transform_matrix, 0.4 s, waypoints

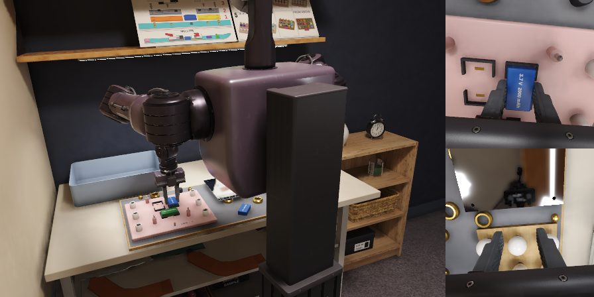R 544 -257 922, 0 0 -100, 99 -13 0, 43. L 539 82 822, 1 0 -100, -13 -99 0, 33. Base. Camera -625 459 1459, 83 -44 -34, -48 -88 -4
right matrix: 0.134 0.991 -0.001 0.544 0.991 -0.134 0.002 -0.257 0.002 -0.001 -1.000 0.922; gripper: 0.043
left matrix: 0.991 -0.134 0.007 0.539 -0.134 -0.991 -0.004 0.082 0.007 0.003 -1.000 0.822; gripper: 0.033
base: 0.000 0.000 0.000

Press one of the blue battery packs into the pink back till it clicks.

right matrix: 0.134 0.991 -0.002 0.548 0.991 -0.134 0.002 -0.257 0.002 -0.002 -1.000 0.920
left matrix: 0.991 -0.135 0.002 0.540 -0.135 -0.991 -0.004 0.082 0.003 0.003 -1.000 0.823; gripper: 0.000
